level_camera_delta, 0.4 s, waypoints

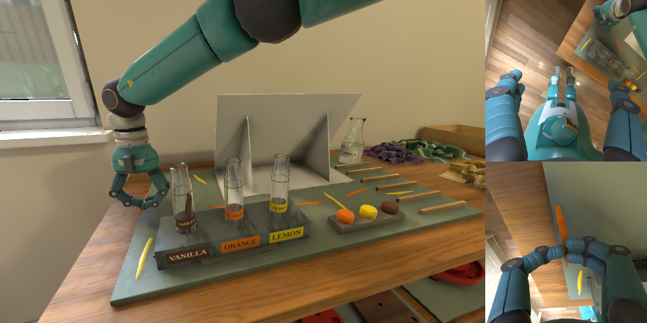R -224 255 377, -1 100 -2, 98 2 19, 0, tips 0 -10 129, 12 8 130, -12 7 130. L -222 -135 153, -1 100 0, 70 0 72, 126, tips 0 75 145, 12 -74 147, -12 -74 147. Base. Head -46 21. Camera 293, 0 36 93, 100 0 0

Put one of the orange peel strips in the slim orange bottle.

R540388470462528519499t500502499i500499499m500498499 L500500500 E501500
